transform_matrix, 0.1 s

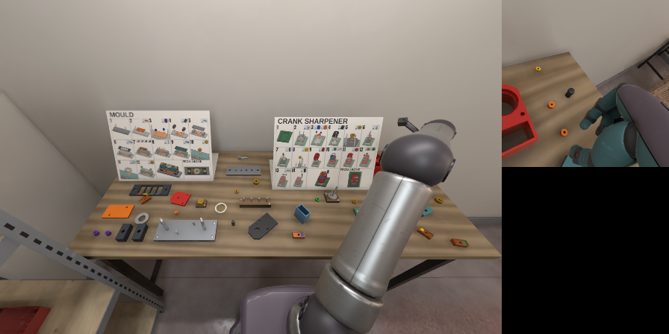R 579 -480 893, 10 6 -99, 49 -87 -1, 12, tips 15 28 125, 15 66 126, 7 44 74, -10 40 66, -21 39 59. Base. Head 0 45. Camera 24 152 1418, 71 0 -71, 0 -100 0
matrix: 0.868 0.486 0.097 0.579 0.482 -0.874 0.061 -0.480 0.115 -0.007 -0.993 0.893; gripper: 0.012; thumb: 0.015 0.028 0.125; index: 0.015 0.066 0.126; middle: 0.007 0.044 0.074; ring: -0.010 0.040 0.066; little: -0.021 0.039 0.059
base: 0.000 0.000 0.000
head: 0.001 0.782

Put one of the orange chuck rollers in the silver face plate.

matrix: 0.946 0.311 0.092 0.588 0.309 -0.951 0.031 -0.503 0.097 0.000 -0.995 0.843; gripper: 0.011; thumb: 0.015 0.029 0.125; ring: -0.010 0.041 0.065; little: -0.022 0.039 0.059
